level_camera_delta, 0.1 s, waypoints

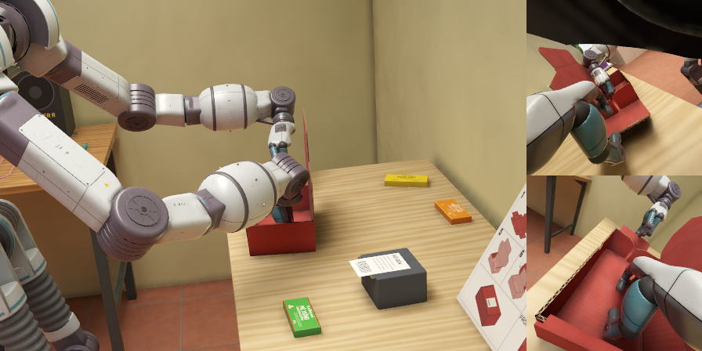R -14 823 1738, 1 100 2, 2 -2 100, 24, tips 24 27 132, 25 89 133, 8 54 88. L -13 760 2015, 0 95 -31, 1 31 95, 25, tips 24 -27 132, 25 -90 135, 9 -54 93. Base. Camera 823, -3 35 94, 100 8 0

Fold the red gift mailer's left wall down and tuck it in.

R499514497499501501499t500501501i500499501m500500496 L501484497500501500497t500498500i500501500m500500500 B500500500
